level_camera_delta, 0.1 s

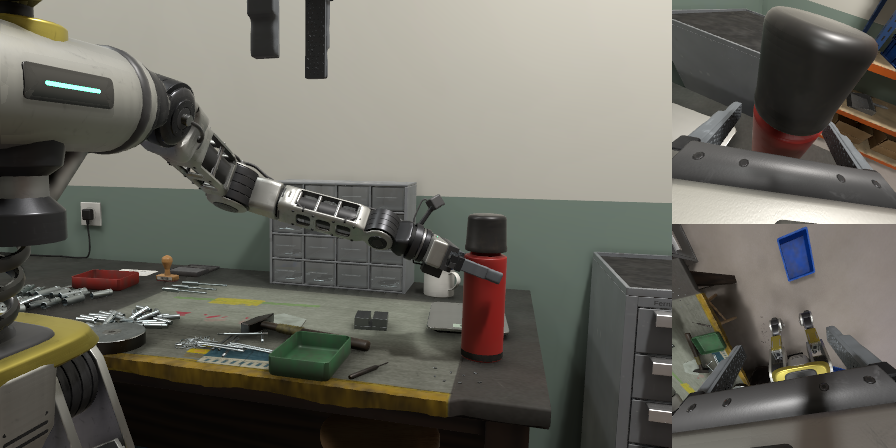R -37 -86 497, 0 100 0, -29 0 -96, 110. L 280 205 1028, 94 35 -3, -3 -1 -100, 110. Camera 1112, 0 12 99, 100 -1 0

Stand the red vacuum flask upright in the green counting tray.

R500500500 L503534499501500499500
